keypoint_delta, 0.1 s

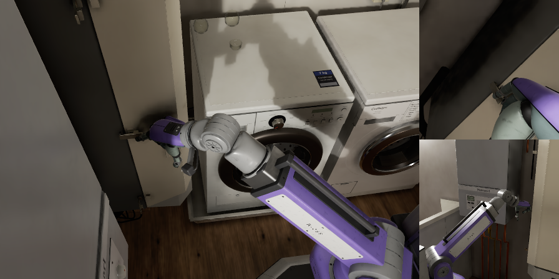R -134 726 538, -28 95 16, -84 -32 44, 66, tips 15 -10 122, 15 106 118, 7 36 87, -9 31 78, -19 32 71. Camera 1850, 0 78 62, 100 0 0

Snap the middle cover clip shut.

R518491495505502494487500475t500500500i500499500m500500501r500500500l501500500
